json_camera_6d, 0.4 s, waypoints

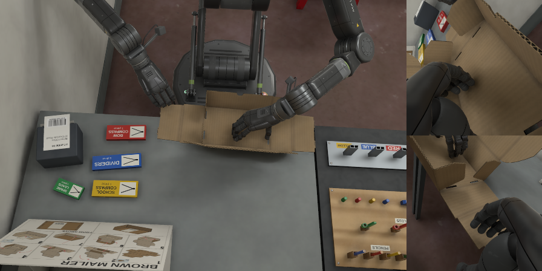R -124 -144 1301, 18 33 92, 52 77 -38, 55, tips 15 12 124, 21 82 125, 4 81 125, -13 82 121, -27 84 109. L 156 -6 1275, -9 62 78, 99 12 2, 86, tips 12 4 124, 19 -97 125, 4 -97 125, -12 -98 122, -28 -97 106. Base. Camera 1920, 3 -41 -91
{"right": {"position": [-0.124, -0.144, 1.301], "rotation": [0.836, -0.548, 0.030, 0.517, 0.768, -0.379], "gripper": 0.055, "thumb": [0.015, 0.012, 0.124], "index": [0.021, 0.082, 0.125], "middle": [0.004, 0.081, 0.125], "ring": [-0.013, 0.082, 0.121], "little": [-0.027, 0.084, 0.109]}, "left": {"position": [0.156, -0.006, 1.275], "rotation": [0.084, -0.773, 0.629, 0.992, 0.123, 0.018], "gripper": 0.086, "thumb": [0.012, 0.004, 0.124], "index": [0.019, -0.097, 0.125], "middle": [0.004, -0.097, 0.125], "ring": [-0.012, -0.098, 0.122], "little": [-0.028, -0.097, 0.106]}, "base": [0.000, 0.000, 0.000]}

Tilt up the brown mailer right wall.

{"right": {"position": [-0.148, -0.194, 1.340], "rotation": [0.820, -0.518, 0.246, 0.573, 0.753, -0.324], "gripper": 0.055, "thumb": [0.015, 0.012, 0.124], "index": [0.021, 0.082, 0.125], "middle": [0.004, 0.081, 0.125], "ring": [-0.013, 0.082, 0.121], "little": [-0.027, 0.083, 0.109]}, "left": {"position": [0.157, -0.003, 1.286], "rotation": [0.085, -0.781, 0.618, 0.994, 0.111, 0.004], "gripper": 0.083, "thumb": [0.015, 0.003, 0.125], "index": [0.021, -0.096, 0.125], "middle": [0.004, -0.096, 0.126], "ring": [-0.012, -0.098, 0.122], "little": [-0.028, -0.098, 0.106]}, "base": [0.000, 0.000, 0.000]}
